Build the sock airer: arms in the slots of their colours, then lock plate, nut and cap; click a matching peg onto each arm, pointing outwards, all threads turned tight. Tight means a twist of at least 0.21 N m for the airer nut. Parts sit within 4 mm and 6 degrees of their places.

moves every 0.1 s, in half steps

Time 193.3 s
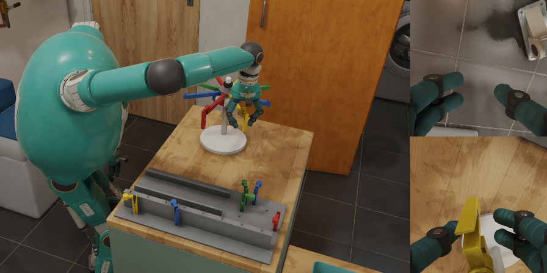C536 R530686532500600500400500492030t500476645i512522646m488523647e473621483 L394862663494599492481491402030t500524646i512477647m488477647e388731686

R500544500
R500534500e502502502
R500528500e503500504
R500520502e504506501
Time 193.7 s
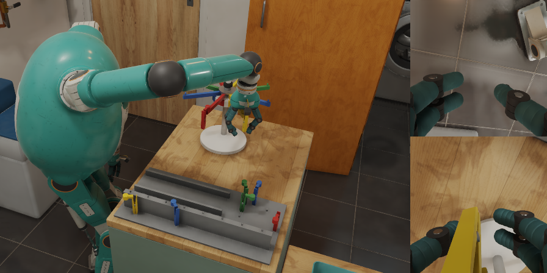C536 R530693532500600501400500492030t500476645i512522646m488523647e474623483 L394862663494599492481491402030t500524646i512477647m488477647e389731686

R500522500
R500516500
R500520498
R500524498
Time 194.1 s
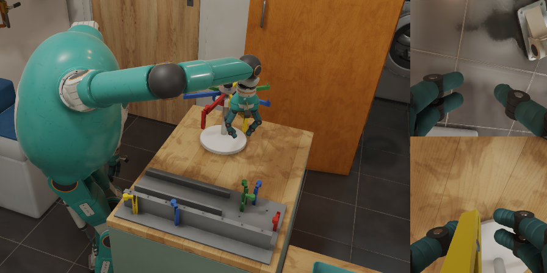C536 R531695533501600501400501492030t500476645i512522646m488523647e474624483 L394862663494599492481491402030t500524646i512477647m488477647e389731685

R498528498
R498528498
hold
hold
hold
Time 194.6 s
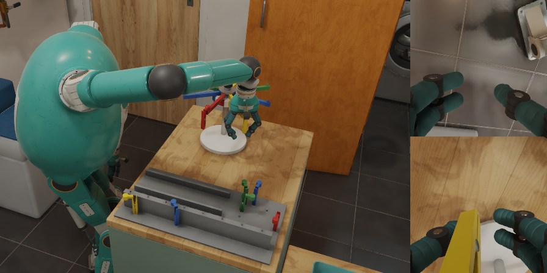C536 R530696533501600502400501492030t500476645i512522646m488523647e475625483 L393862663494599492481491402030t500524646i512477647m488477647e389731685

R500498498
R499476496
R500454498
R500434500
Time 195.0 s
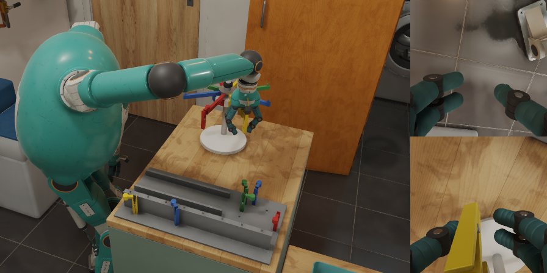C536 R530690532500600501400500492030t500476645i512522646m488523647e474623482 L394862663494599492481491402030t500524646i512477647m488477647e389731686

R498426500
R500422500e490470512
R502420500
R500424500500498500500
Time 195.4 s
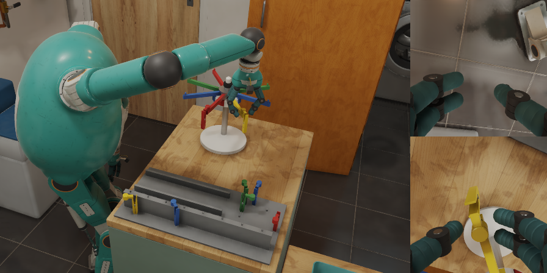C536 R530672532501600501400501492030t500476645i512522646m488523647e471618484 L394862663494599492481491402030t500524646i512477647m488477647e389731685

R501444494500494502500
R505464481500484502500
R513486449500456502500
R522506415502426502500
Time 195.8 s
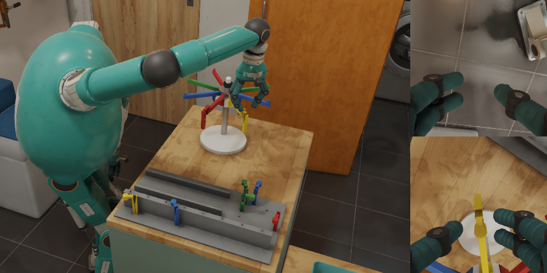C536 R532666525499600501405499470030t500476645i512522646m488523647e471617484 L394862663494599492481491402030t500524646i512477647m488477647e389731685

R526524394503410504500
R527532388501404504500t500504500i500497500m500496500
R527538390501402504500i500496500m500495500e501528482
R526542392501402504500t500505500
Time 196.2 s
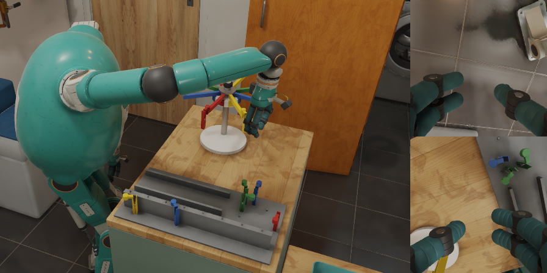C536 R539673501494600500447497415024t500479645i512520646m488520647e471624478 L394862663494599492481491402030t500524646i512477647m488477647e389731685

R526546392498404502500t500503499m500497499
R526546392496404503500t500501500m500499500
R526550392496404503500t500504499i500497499m500496499
R525552396496406503500t500499500i500501500m500501500
